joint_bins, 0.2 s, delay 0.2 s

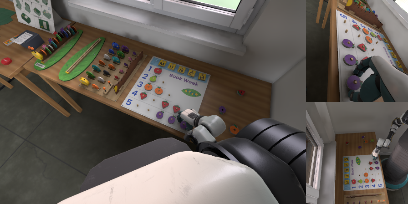R joints -38 20 123 15 -46 1, 246 -278 780, 0 0 -100, 98 17 0, 42, tips 14 17 124, 23 74 125, 7 75 125, -10 42 57, -22 41 52. Torso joints 411. Base. Camera 54 -28 1497, 46 -18 -87, -36 -93 0

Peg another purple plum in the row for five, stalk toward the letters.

125 132 135 127 124 134 132 128 128 128 128 128 128 128 128 128 128 128 128 127 129 129 128 128 128 128
